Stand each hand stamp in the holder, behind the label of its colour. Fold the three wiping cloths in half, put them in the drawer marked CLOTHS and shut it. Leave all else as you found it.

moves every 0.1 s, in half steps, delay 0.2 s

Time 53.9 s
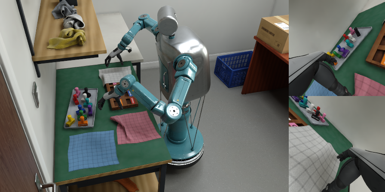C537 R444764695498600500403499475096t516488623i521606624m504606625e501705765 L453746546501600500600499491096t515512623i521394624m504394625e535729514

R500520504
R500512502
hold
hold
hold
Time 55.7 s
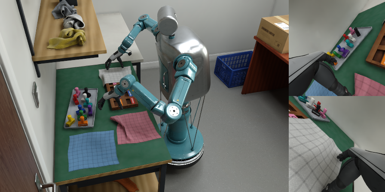C537 R444771696498600500403498476096t516488623i521606624m504606625e502706766 L453746546501600500600499491096t515512623i521394624m504394625e535729514

R500506500
R500508500
R500506500500500500500
Rt500501500
Rm500501500
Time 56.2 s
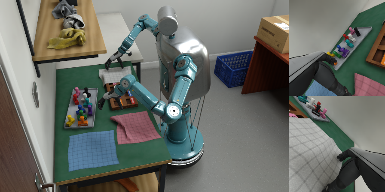C537 R444772696497600499403497476096t515487623i521606624m504606625e502706766 L453746546501600500600499491096t515512623i521394624m504394625e535729514

hold
R500506500
hold
Rt500502500m500501500
hold
Rt500503500
Rt500504501
Rt500504501
Rt501505501m501501500
hold
Rt501504501
hold
Rm501501501
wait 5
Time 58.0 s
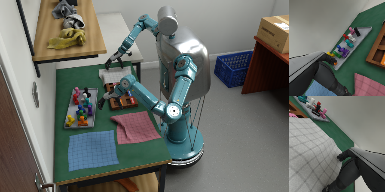C537 R444772696497600499403497476096t515490622i521606624m504606626e502706766 L453746546501600500600499491096t515512623i521394624m504394625e535729514

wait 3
Rm500502500
Rm500502499
R498506502
R498506506
R495504512
R493504521
R492506529
R492506535m500499500
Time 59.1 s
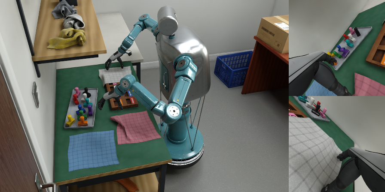C537 R443772697498600499403498476096t518490623i521606624m505608625e503705766 L453746546501600500600499491096t515512623i521394624m504394625e535729514

R491506541t495503500
R491506543t493503500m499499501
R489506543t492503500m499499501
R491506543t492503501m499498501
R491506543t493503501m498498501
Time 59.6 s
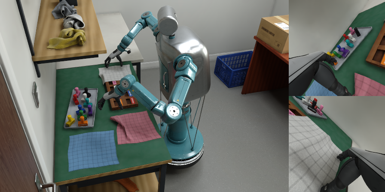C537 R442772705498600499403498476096t519491623i521606624m505608625e507701768 L453746546501600500600499491096t515512623i521394624m504394625e535729514

R491506543
R489508545t493502500m498498500
R491508545t494501499
R491508545
R491506545
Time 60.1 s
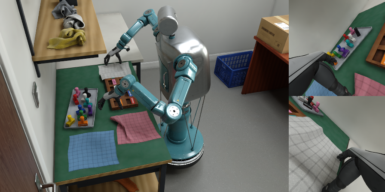C537 R439772715498600498403498476096t516492623i521606624m504607625e512697769 L453746546501600500600499491096t515512623i521394624m504394625e535729514

R491506545
R491506543
R491506541m501500500
R491506541
R491506541t499501500
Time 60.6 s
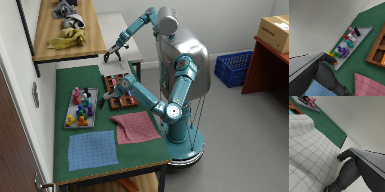C537 R437772725498600499403498476096t513492622i521606624m503606625e515693770 L453746546501600500600499491096t515512623i521394624m504394625e535729514

R491506539
R491506539t500501500
R492506535t501501501
R494506529m500501500
R495506520t501501501
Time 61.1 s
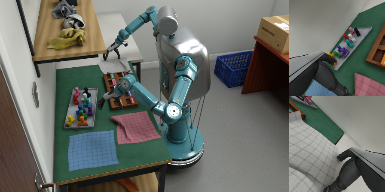C537 R435772734498600499403498476096t513492622i521606624m504606625e516691770 L453746546501600500600499491096t515512623i521394624m504394625e535729514

R497506512
R499506508
hold
Rt499502500m500499500
hold
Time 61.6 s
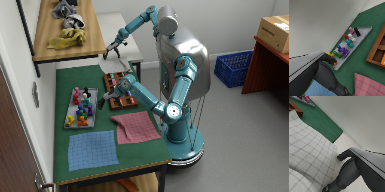C537 R434772738499600499403498476096t516491623i521606624m504607625e517690770 L453746546501600500600499491096t515512623i521394624m504394625e535729514

hold
hold
hold
Rt499502501
hold
hold
hold
Rt498502500
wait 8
R500504502
R500502502
R500496500
R500486498500498502500
R500470496
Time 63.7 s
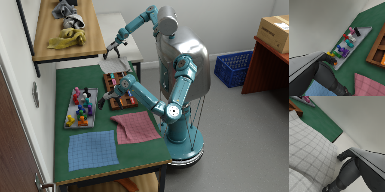C537 R434772738499600499403498476096t515492623i521606624m504606625e517690770 L453746546501600500600499491096t515512623i521394624m504394625e535729514

R497460490t500497500
R492456478500498500500t501496500
R488456467500496500500t501496500
R482458451500494500500
R478462439500492500500
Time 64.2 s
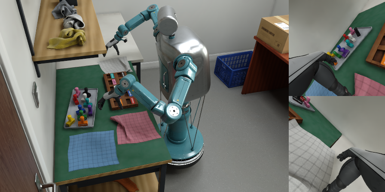C537 R433763734498600499403498475096t515489623i521606624m504606625e518688770 L453746546501600500600499491096t515512623i521394624m504394625e535729514

R475464436500492500500
R478466439500492500500
R482474451
R487482465500496500500
R493490480
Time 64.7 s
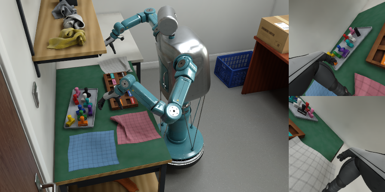C537 R428753719498600499405498468096t515488623i521606624m504606625e512694769 L453746546501600500600499491096t515512623i521394624m504394625e535729514

R495496492
hold
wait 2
R500500498t500510501i500495501m500494500
R500500494t500515501i500489501m500488500
R494498478500498500500t500515501i500488501m500488500
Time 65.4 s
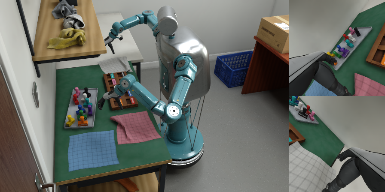C537 R426751716498600499406498467096t515488623i521606624m504606625e508698768 L453746546501600500600499491096t515512623i521394624m504394625e535729514

R489498463t500512500i500488500m500488500
R484496441500496500500t500513500i500489500m500488500
R479494425500496500500t500506500i500489500m500488500
R474494416500496500500t500506500i500490500m500490500
R474494414500496500500t500504500i500496500m500495500e426548451
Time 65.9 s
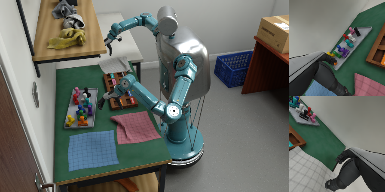C537 R424751708498600499406498466065t515508624i521588626m504589625e502703766 L453746546501600500600499491096t515512623i521394624m504394625e535729514

R474492412500496500500t500503500i500497500m500497500
R474492412502496500500t500502500i500497500
R476494412502494500500t501511499i500491499m500495499
R476494414500494500500t500502500i500498500m500499500
R474494414500496500500t500499500i500502500
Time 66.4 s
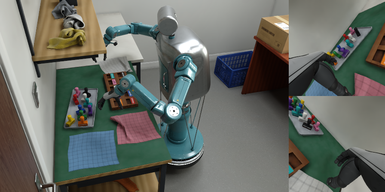C537 R418749685499600500407499462050t515514624i521579626m504579625e483716752 L453746546501600500600499491096t515512623i521394624m504394625e535729514

R474494412500496500500
R474492412500496500500
R476492414500496500500
R476494412500494500500t500499500
R476494412
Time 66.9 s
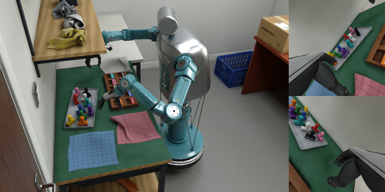C537 R411747662500600500409500458047t515516624i521578625m504578625e468720733 L453746546501600500600499491096t515512623i521394624m504394625e535729514

R474494412498496502500
R474492414498496502500
R474494414500494500500
R474496416
R474500424500496500500
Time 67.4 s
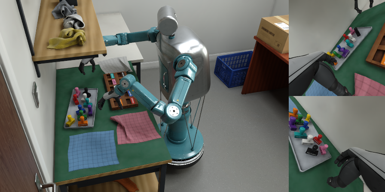C537 R404745638500600500411500454048t515516624i521578625m504578625e459719711 L453746546501600500600499491096t515512623i521394624m504394625e535729514

R473504434
R470510444
R470514452
R471516458e504482448
R471516462
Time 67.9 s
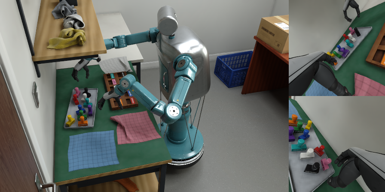C537 R397746619501600501412501452048t515516624i521578625m504578625e457714690 L453746546501600500600499491096t515512623i521394624m504394625e535729514

R476514470
R482512477
R489508489
R496502494
hold
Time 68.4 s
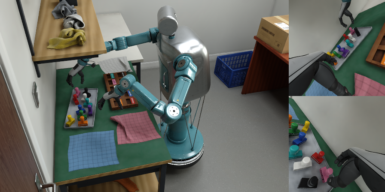C537 R390750610501600500412501452048t515516624i521578625m504578625e458710677 L453746546501600500600499491096t515512623i521394624m504394625e535729514

hold
hold
R500502502
R500504500
R500512500
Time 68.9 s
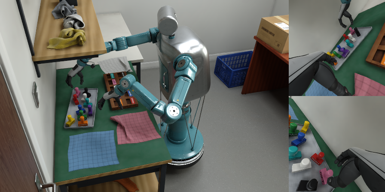C537 R390750609500600500412500452048t515516624i521578625m504578625e459710675 L453746546501600500600499491096t515512623i521394624m504394625e535729514

R500520500
R500526500
R500530500
R500528500498498502500
R500522500
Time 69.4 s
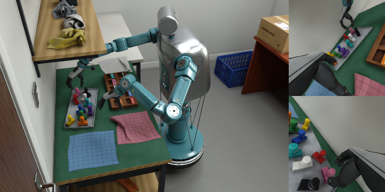C537 R390755609500600500412500452048t515516624i521578625m504578625e459712676 L453746546501600500600499491096t515512623i521394624m504394625e535729514

R500514502500500500500
R500506500
hold
hold
R500500500
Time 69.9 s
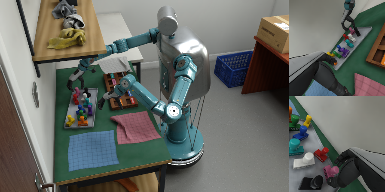C537 R390759609500600500413500451048t515516624i521578625m504578625e459714676 L453746546501600500600499491096t515512623i521394624m504394625e535729514

hold
Rt500503500i500497500m500498500
Rt500505500i500495500m500495500
Rt500505500i500495500
Rt500504500i500495500m500495500
Rt500504500i500495500m500495500
Rt500504500i500495500m500495500
Rt500504500i500495500m500495500
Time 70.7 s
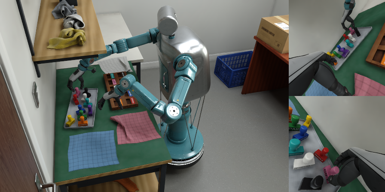C537 R390759609500600500413500451036t515521624i521572625m504572625e459714676 L453746546501600500600499491096t515512623i521394624m504394625e535729514

Rt500504500i500495500m500495500
Rt500504500i500495500m500495500
Rt500504500i500495500m500495500
Rt500505500i500495500m500495500
Rt500505500i500494500m500495500
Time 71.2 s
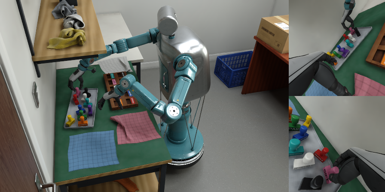C537 R390759609500600500413500451023t515526624i521564626m505564625e459714676 L453746546501600500600499491096t515512623i521394624m504394625e535729514

Rt500505500i500494500m500495500
Rt500504499i500497499m500499499
Rt501512496i500493497m500498498
Rt501519493i499489495m500495497
Rt501520493i499488495
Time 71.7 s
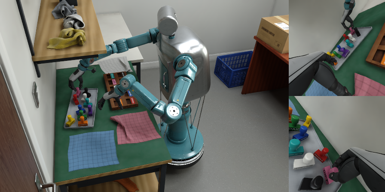C537 R390759609500600500413499451016t516529625i521560626m504561625e459714676 L453746546501600500600499491096t515512623i521394624m504394625e535729514

Ri499487495m500493497
Rt502518494
hold
hold
R500498500
